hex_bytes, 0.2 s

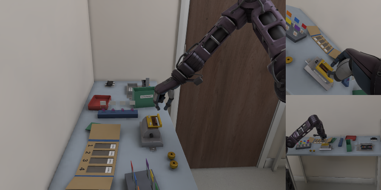R 80 344 656, -6 100 -2, -98 -6 -18, 6, tips 13 26 104, 14 52 104, 6 37 62, -8 34 55, -18 33 50. Base. Camera 476, 1 41 91, 100 -3 0

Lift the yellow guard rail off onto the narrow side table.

6DA80C7EC7E17F78BFE9F7F97C781B7F883E81A7F38008137FA80081180C80080C800800800
